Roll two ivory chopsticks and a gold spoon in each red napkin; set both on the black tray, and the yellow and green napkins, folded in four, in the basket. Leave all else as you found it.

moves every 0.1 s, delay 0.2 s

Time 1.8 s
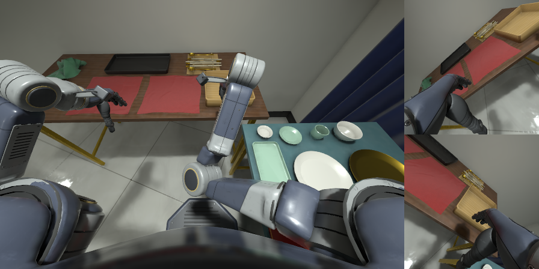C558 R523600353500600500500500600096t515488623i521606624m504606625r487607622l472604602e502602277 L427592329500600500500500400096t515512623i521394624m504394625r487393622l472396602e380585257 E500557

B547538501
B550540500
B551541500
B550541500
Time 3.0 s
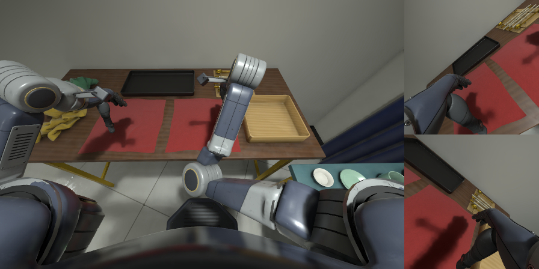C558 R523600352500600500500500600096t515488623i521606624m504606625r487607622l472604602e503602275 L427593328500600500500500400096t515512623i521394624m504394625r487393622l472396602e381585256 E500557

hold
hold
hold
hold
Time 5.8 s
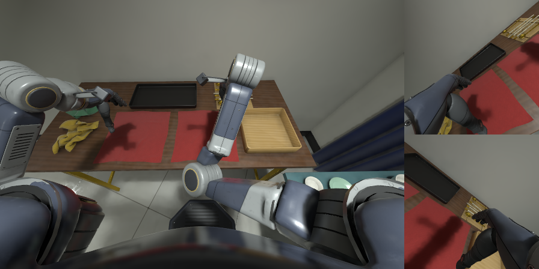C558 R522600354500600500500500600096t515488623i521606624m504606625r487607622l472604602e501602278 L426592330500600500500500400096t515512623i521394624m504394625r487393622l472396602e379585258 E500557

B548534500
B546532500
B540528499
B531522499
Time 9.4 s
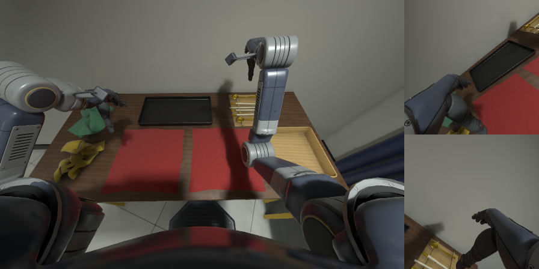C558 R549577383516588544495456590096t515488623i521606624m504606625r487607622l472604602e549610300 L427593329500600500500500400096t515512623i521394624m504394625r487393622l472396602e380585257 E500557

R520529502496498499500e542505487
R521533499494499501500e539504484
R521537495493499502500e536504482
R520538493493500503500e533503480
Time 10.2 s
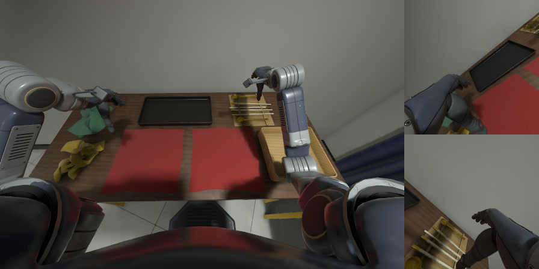C558 R565606382512595529493472596096t515488623i521606624m504606625r487607622l472604602e583613287 L427592329500600500500500400096t515512623i521394624m504394625r487393622l472396602e379585257 E500557

R513531486493502505500e516501482
R511527486494502505500e513501484
R509523487494502505500e510501486
R508519489495502504500e508500489
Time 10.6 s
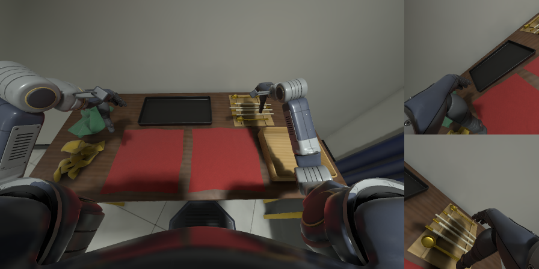C558 R571621375506598517497483598096t515488623i521606624m504606625r487607622l472604602e591614278 L427592329500600500500500400096t515512623i521394624m504394625r487393622l472396602e379585258 E500557

R506514491496501503500e506500491
R503509493498501502500e504500494
R501504496
hold
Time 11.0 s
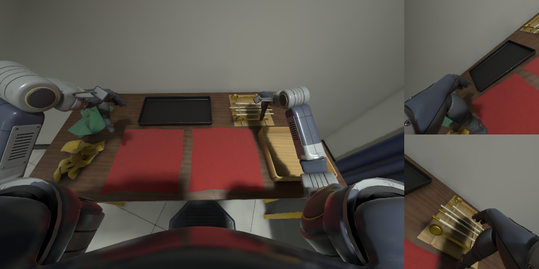C558 R574629371501599510500490599096t515488623i521606624m504606625r487607622l472604602e595615273 L427593329500600500500500400096t515512623i521394624m504394625r487393622l472396602e379585258 E500557

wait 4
R500499498
hold
hold
R501500501t500501500i500499500m500499500r500499500l500499500
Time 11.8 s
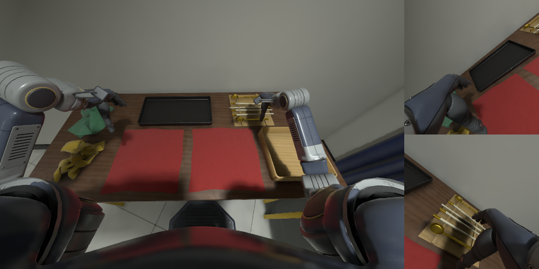C558 R574630370500599510500490599096t515488623i521606624m504606625r487607622l472604602e595615272 L427592329500600500500500400096t515512623i521394624m504394625r487393622l472396602e379585258 E500557

R501502503499500500500t500503501i500497501m500496500r500496500l500497501
R501504506t500512503i500493502m500494500l500498501
R501506508499500500500t500506501i500494501m500497500r500497500
R501507511499500500500t500501500i500499500m500501500r500496500l500497502
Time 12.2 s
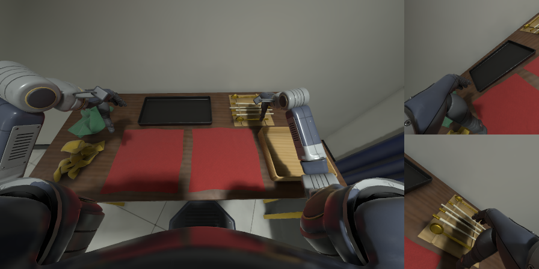C558 R574630371500600510500490600096t515489623i521604625m504605625r488605622l472602603e596615273 L427592329500600500500500400096t515512623i521394624m504394625r487393622l472396602e379585258 E500557

R501508513498499500500t500507501i500497500m500498500r500494500l500495503
R501510515t500501500i500498500m500496500r500497500l500501500
R501511516498500500500t500506499i500492500m500491500r500492500l500497502
R502511517498500500500t500505500i500495500m500498500r500496500l501496502
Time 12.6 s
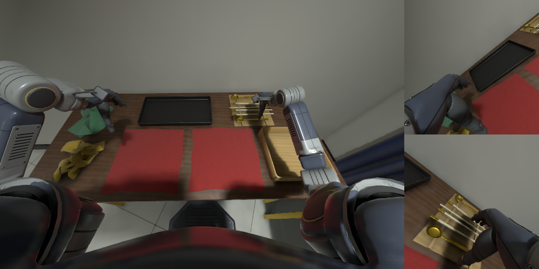C558 R574633376500600507499493600089t515497625i521599626m504602625r488599622l472599605e595613276 L427592329500600500500500400096t515512623i521394624m504394625r487393622l472396602e379585258 E500557

R502511517498499500500t500511500i500495500m500497500r500496500l501494503
R501511517t500500499i500500499m500497500r500497500l500499500
R501511516499500500500t500506499i500492499m500488500r500491500l500494502
R501510515498500500500t500508500i500489500m500488500r500488500l500490502
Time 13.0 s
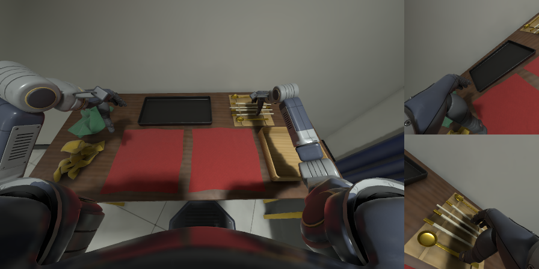C558 R575639384500600504499496600074t515505625i521591626m504596625r488593622l472595607e594610283 L427592329500600500500500400096t515512623i521394624m504394625r487393622l472396602e379585257 E500557

R501509514t500511500i500487500m500488500r500488500l500490502
R501508512499500500500t500503500i500495500m500495500r500495500l500493500
R501506509t500502500i500495500m500495500r500495500l500495500
R501503506500500500500t500502500m500495500l500495500
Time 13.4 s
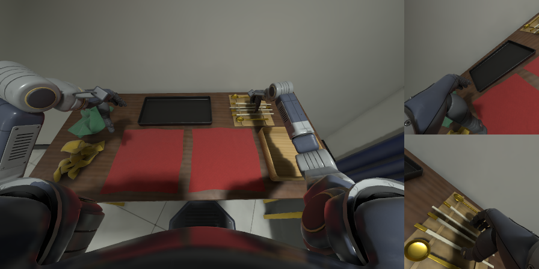C558 R575643391500600501498499600053t515514625i521580625m504582625r488580622l472585609e592606289 L427592329500600500500500400096t515512623i521394624m504394625r487393622l472396602e379585257 E500557

R500502503t500503500l500496500
R501501501t500504500i500498500m500499500
R500500500500500500500t501512498i500494499m500497499
Rt500501500i500501500m500499500
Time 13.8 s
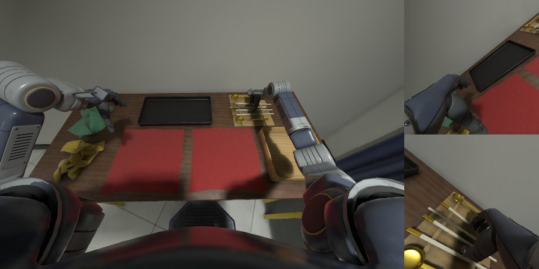C558 R575646394500600500498500600045t515516625i521575625m504576625r488576622l472578609e591605291 L427592329500600500500500400096t515512623i521394624m504394625r487393622l472396602e379585257 E500557

R500499499i500502500
hold
hold
hold
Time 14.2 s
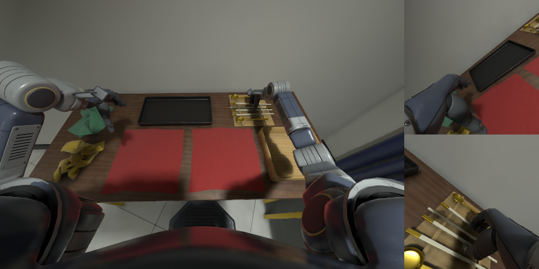C558 R575646394500600500498500600039t515520624i521574625m504575625r488576622l472578609e591604292 L427592329500600500500500400096t515512623i521394624m504394625r487393622l472396602e379585257 E500557

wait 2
R500502499
R500504499
R500507499
R500510500
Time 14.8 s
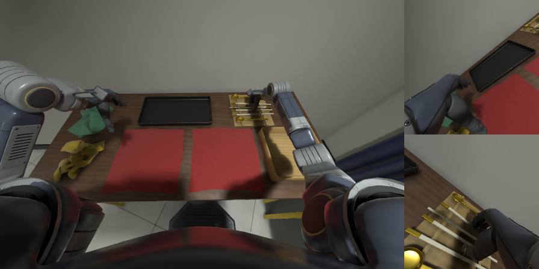C558 R575646394500600500498500600041t515519625i521575625m504575625r488576622l472578609e591605292 L427592329500600500500500400096t515512623i521394624m504394625r487393622l472396602e379585257 E500557

R500512500e500499501
R500511499e500499501
R501508499500500500500
R500505499
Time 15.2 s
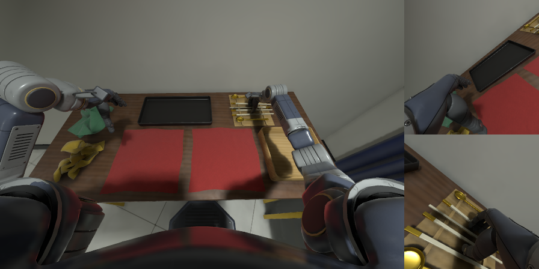C558 R575651395500600500498500600041t515519625i521575625m504575625r488576622l472578609e590605292 L427592329500600500500500400096t515512623i521394624m504394625r487393622l472396602e379585257 E500557

R500505499m500501500
hold
Rm500502501
hold
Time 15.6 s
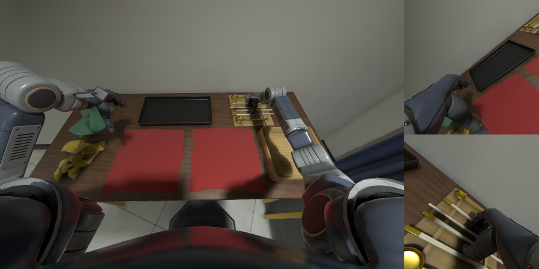C558 R576652396500600501498499600041t515519625i521575625m504573625r488576622l472578609e590605292 L427593329500600500500500400096t515512623i521394624m504394625r487393622l472396602e380585258 E500557

Rt500502500m500502501r500498500l500498500
Rt500506499i500498500m500500501
Rt501511498i500495499m500499500r500495500l500495500
Rt501513497i500493499m500497499
Rt501511497i500494499m500497499
Rt500508499i500495500m500496500
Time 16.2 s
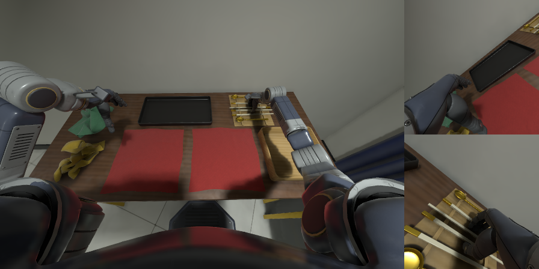C558 R575652396500600501498499600033t515525624i521572625m504573625r488573622l472575609e590605292 L427593329500600500500500400096t515512623i521394624m504394625r487393622l472396602e380585258 E500557

hold
Rt500504500i500497500m500497501
Rt499493503i500500501m500500502r500496500l500496500
Rt499491503i500503501m500503502r500495500l500495500
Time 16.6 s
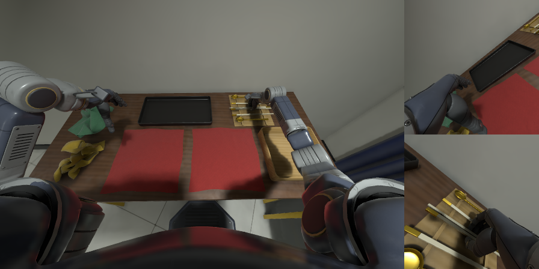C558 R575652395500600501498499600016t516536622i521566624m504568624r488570622l472572609e590605292 L427593329500600500500500400096t515512623i521394624m504394625r487393622l472396602e380585258 E500557

Rt499498501i500499500m500501500
Rt499495501i500500501m500498500
Rt500499500m500499500
Rt500504499i500497499m500498500
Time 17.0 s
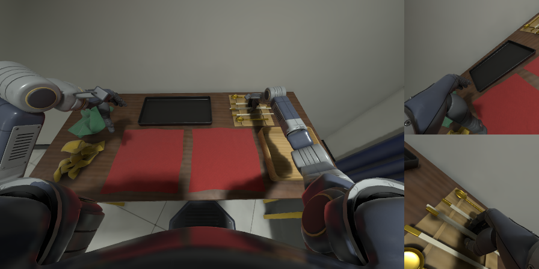C558 R575653395500600500498500600019t515533624i521565625m504567625r488566622l472568609e590605292 L427593329500600500500500400096t515512623i521394624m504394625r487393622l472396602e379585258 E500557

Rt501511497i500495498m500497499r500496500l500496500
Rt501512497i500494498
Rr500496500l500496500
Ri500495499m500498500r500498499
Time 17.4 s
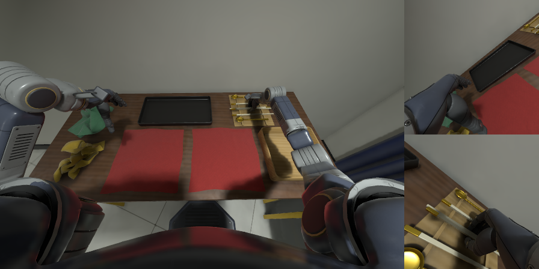C558 R575653395500600500498500600013t516536623i521563624m504565625r488564622l472566609e590605292 L427593329500600500500500400096t515512623i521394624m504394625r487393622l472396602e379585257 E500557

Rt500507498i500494499r500497499
Rr500498499l500499500
Rt500508497i500493498m500498499l500498500
Ri500493498
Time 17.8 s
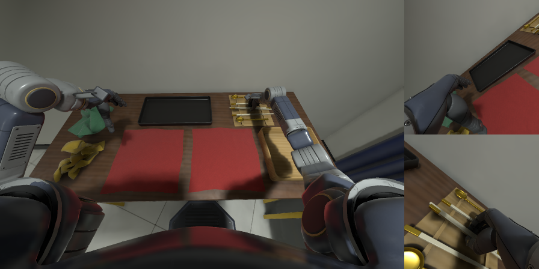C558 R575653395500600500498500600010t516538623i521563625m504563625r488562622l472562609e590605292 L427593329500600500500500400096t515512623i521394624m504394625r487393622l472396602e379585257 E500557

hold
hold
Rr500499500
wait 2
Rr500498499
hold
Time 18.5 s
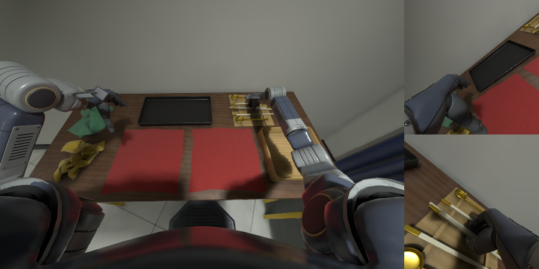C558 R575653395500600500498500600010t516538623i521562625m504562624r487562622l472560609e590605292 L427593329500600500500500400096t515512623i521394624m504394625r487393622l472396602e379585257 E500557

Ri499493498
Rr500499500
hold
hold
hold
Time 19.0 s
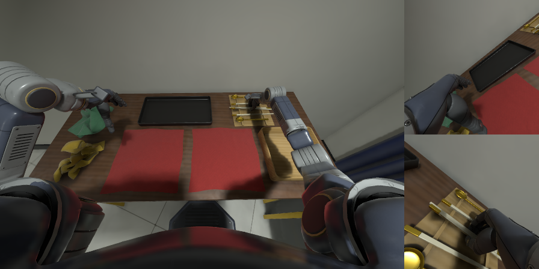C558 R575653395500600500498500600010t516538623i521562625m504562624r487562622l472560609e590605292 L427593329500600500500500400096t515512623i521394624m504394625r487393622l472396602e380585257 E500557

Rr501498499
Rt499508498
hold
Rm500498500r500499500
Rt499506498i500494499m500499500r499500500
Rt500508497i500493498r500499500
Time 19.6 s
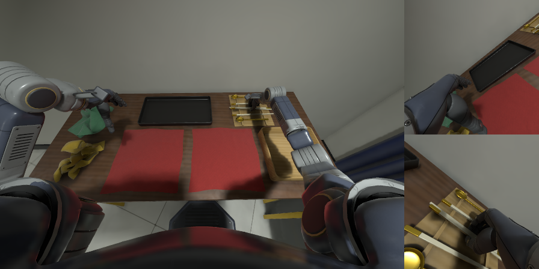C558 R575653395500600500498500600010t516538623i520562625m504562624r488561621l472560609e590605292 L427593329500600500500500400096t515512623i521394624m504394625r487393622l472396602e380585257 E500557

Rt500509497m500498499
Ri500492498l500499500
hold
hold
Rt500510497m500498500
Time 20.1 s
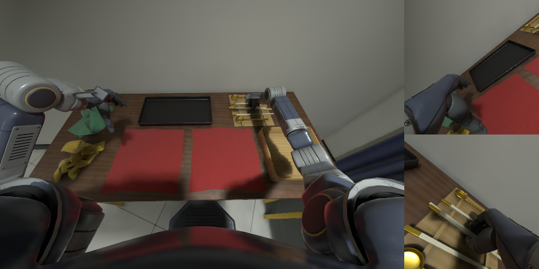C558 R575653395500600500498500600010t515538623i521562625m504562624r488562622l472560609e590605292 L427593329500600500500500400096t515512623i521394624m504394625r487393622l472396602e379585257 E500557

hold
Rm500497499
Ri500491497l501499500
hold
Rt500511496
hold
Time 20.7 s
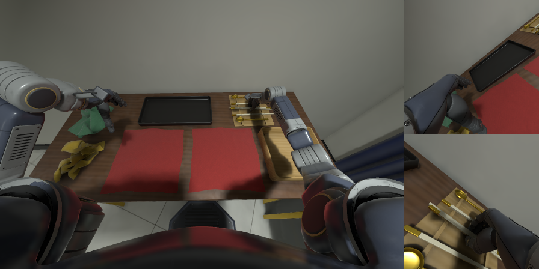C558 R575653395500600500498500600009t515538623i521562625m504562625r488562622l472559609e590605292 L427593329500600500500500400096t515512623i521394624m504394625r487393622l472396602e380585257 E500557

hold
hold
Rm501497499
hold
hold
hold
hold
hold
hold
hold
hold
hold
hold
hold
hold
hold
hold
Rt501511496
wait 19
Rr500499500
hold
hold
hold
hold
hold
hold
hold
hold
hold
hold
hold
hold
hold
hold
hold
hold
hold
hold
R501498497
R501495497
R500489498
R500484499
R500483498
